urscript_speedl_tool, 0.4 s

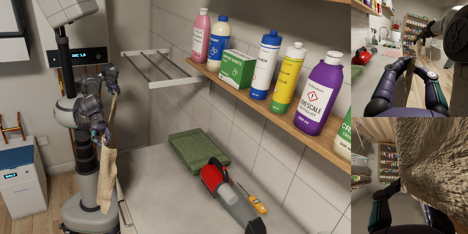R -206 517 665, 43 41 -80, 84 15 53, 1, tips 0 -13 95, 8 -3 94, -8 1 97. L -256 523 1066, 31 -6 -95, -94 -13 -30, 0, tips 0 5 97, 8 0 97, -8 -4 99. Camera 843, 3 51 86, 100 -6 0

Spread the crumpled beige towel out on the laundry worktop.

speedl(in_tool([0.006, -0.009, 0.004, 0.03, -0.01, 0.01]), a=5) # right
rq_move(255) # right
set_thumb([0.000, 0.000, 0.000]) # right
set_index([0.000, 0.000, 0.000]) # right
set_middle([0.000, 0.000, 0.000]) # right
speedl(in_tool([0.001, 0.002, 0.000, 0.01, -0.01, 0.01]), a=5) # left
rq_move(255) # left
set_thumb([0.000, 0.000, 0.000]) # left
set_index([0.000, 0.000, 0.000]) # left
set_middle([0.000, 0.000, 0.000]) # left
